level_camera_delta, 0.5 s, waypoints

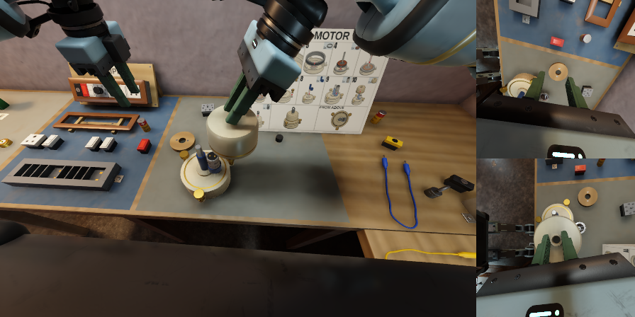R -11 189 233, -50 87 -8, -15 0 99, 23. L -257 221 334, -1 100 1, 4 0 100, 42. Base. Camera 1246, 0 82 57, 100 0 0

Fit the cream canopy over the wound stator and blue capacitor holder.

R420521485501489500478 L501500500500500499500 B500500500
